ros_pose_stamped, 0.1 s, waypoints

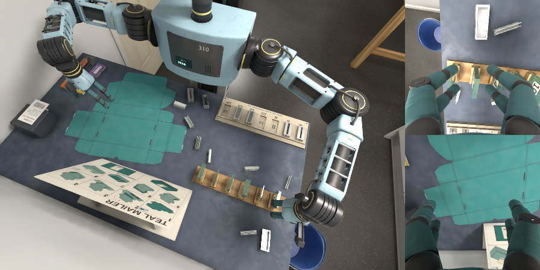R 333 -339 201, 0 0 -100, 0 100 0, 112, tips 19 -66 131, 19 66 131, -19 66 131, -19 -66 131. L 478 461 124, -1 -1 -100, 12 -99 1, 44, tips 19 30 131, 19 -30 131, -19 -30 131, -19 30 131. Base. Camera 623 208 830, -41 -14 -90, -35 94 2
right_pose: {position: {x: 0.3327, y: -0.3394, z: 0.2015}, orientation: {x: 0.000, y: -1.000, z: 0.000, w: 0.001}}
right_gripper: {position: 0.1117}
right_thumb: {thumb_x: 0.0186, thumb_y: -0.0659, thumb_z: 0.1311}
right_index: {index_x: 0.0186, index_y: 0.0658, index_z: 0.1312}
right_middle: {middle_x: -0.0186, middle_y: 0.0657, middle_z: 0.1312}
right_ring: {ring_x: -0.0186, ring_y: -0.0657, ring_z: 0.1312}
left_pose: {position: {x: 0.4775, y: 0.4606, z: 0.1244}, orientation: {x: 0.998, y: 0.061, z: -0.006, w: 0.005}}
left_gripper: {position: 0.0443}
left_thumb: {thumb_x: 0.0187, thumb_y: 0.0301, thumb_z: 0.1313}
left_index: {index_x: 0.0186, index_y: -0.0304, index_z: 0.1309}
left_middle: {middle_x: -0.0186, middle_y: -0.0305, middle_z: 0.1308}
left_ring: {ring_x: -0.0186, ring_y: 0.0303, ring_z: 0.1308}
base: {forward: 0.0000, left: 0.0000, turn_left: 0.000}

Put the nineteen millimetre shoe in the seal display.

right_pose: {position: {x: 0.3326, y: -0.3394, z: 0.2014}, orientation: {x: 0.000, y: -1.000, z: 0.000, w: 0.001}}
right_index: {index_x: 0.0186, index_y: 0.0657, index_z: 0.1312}
left_pose: {position: {x: 0.5624, y: 0.4503, z: 0.0734}, orientation: {x: 0.998, y: 0.057, z: -0.001, w: -0.003}}
left_thumb: {thumb_x: 0.0187, thumb_y: 0.0305, thumb_z: 0.1313}
left_index: {index_x: 0.0186, index_y: -0.0301, index_z: 0.1309}
left_middle: {middle_x: -0.0186, middle_y: -0.0307, middle_z: 0.1308}
left_ring: {ring_x: -0.0186, ring_y: 0.0312, ring_z: 0.1310}
base: {forward: -0.0001, left: 0.0000, turn_left: 0.000}
